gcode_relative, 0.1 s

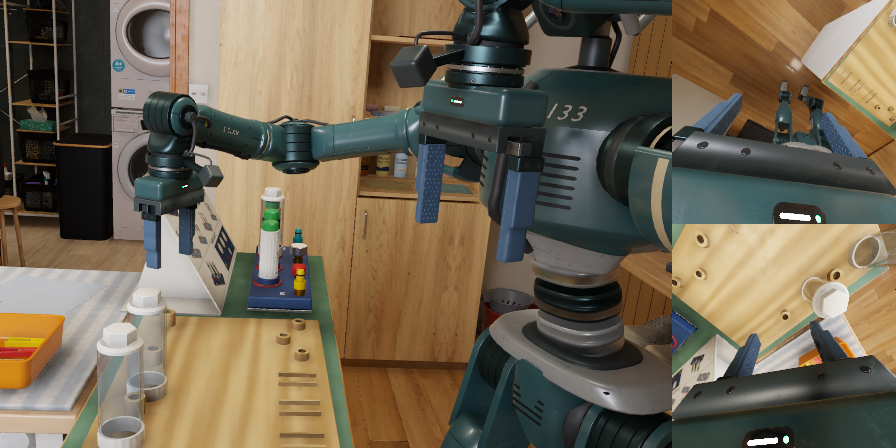R 506 -308 200, 0 0 -100, 74 68 0, 70. L 362 207 374, 0 0 -100, 0 -100 0, 110. Base. Camera 713 658 515, -43 -87 -25, -90 43 7

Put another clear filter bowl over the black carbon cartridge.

T1 G91 G1 X10.5 Y14.0 Z-1.7 A0.1 B-0.1 C3.7 S70.0
